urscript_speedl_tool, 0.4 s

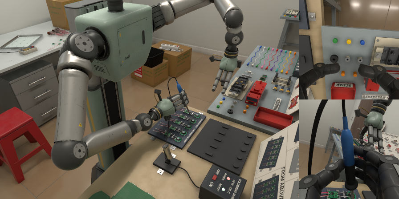R 128 580 851, 75 -11 65, 55 -42 -72, 11, tips 0 -14 144, 23 14 147, 0 14 147, -23 14 147. L 357 575 942, 0 100 -1, 58 0 81, 27, tips 0 23 129, 23 -101 131, 0 -22 131, -23 -101 131. Base. Camera 711, -2 57 82, 100 4 0

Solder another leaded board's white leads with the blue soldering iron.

speedl(in_tool([-0.019, -0.005, -0.002, 0.00, 0.00, 0.00]), a=5) # right
rq_move(255) # right
set_thumb([0.000, 0.000, 0.000]) # right
set_index([0.000, 0.000, 0.000]) # right
set_middle([0.000, 0.000, 0.000]) # right
set_ring([0.000, 0.000, 0.000]) # right
speedl(in_tool([0.000, 0.000, 0.000, 0.00, 0.00, 0.00]), a=5) # left
rq_move(200) # left
set_thumb([0.000, 0.000, 0.000]) # left
set_index([0.000, 0.000, 0.000]) # left
set_middle([0.000, 0.000, 0.000]) # left
set_ring([0.000, 0.000, 0.000]) # left
set_base([0.000, 0.000, 0.000])
